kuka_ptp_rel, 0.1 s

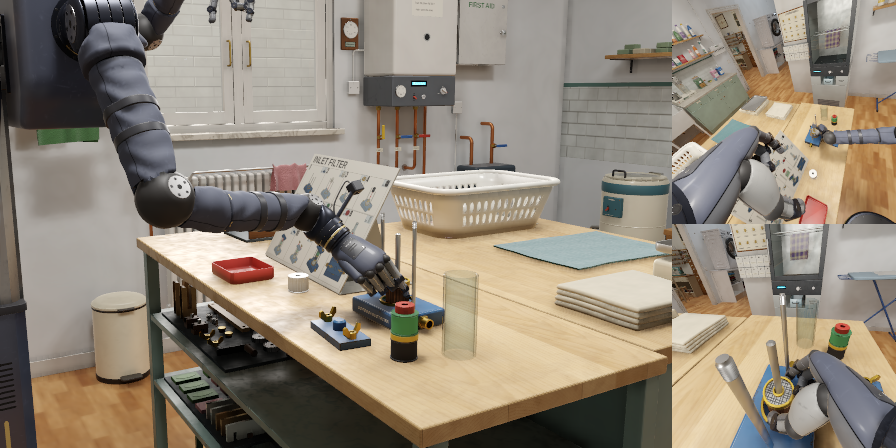R joints 2 32 -15 87 -20 -68 137, 522 -468 63, 63 -8 -77, -13 -99 0, 27, tips 15 18 125, 15 76 126, 6 44 74, -10 40 66, -21 39 60. L joints 95 28 -53 104 100 -85 40, 424 -7 593, -26 -23 -94, -67 75 0, 47, tips 15 -4 125, 15 -89 126, 6 -43 74, -10 -40 66, -21 -39 59. Torso joints 925. Camera -324 -1482 436, 56 81 -19, 82 -57 0

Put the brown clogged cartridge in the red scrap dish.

R: PTP_REL {A1 -0.06, A2 0.01, A3 0.02, A4 0.10, A5 -0.02, A6 -0.04, A7 0.01}
R: GRIP(13.1)
R: SET_thumb({thumb_x 0.3, thumb_y 5.1, thumb_z -0.3})
R: SET_index({index_x 0.9, index_y -3.9, index_z -1.3})
R: SET_ring({ring_x 0.0, ring_y 0.5, ring_z -1.0})
R: SET_little({little_x -0.1, little_y 0.0, little_z -1.1})
L: PTP_REL {A1 0.01, A2 0.04, A3 0.03, A4 0.08, A5 0.02, A6 -0.01, A7 0.05}
L: GRIP(47.5)
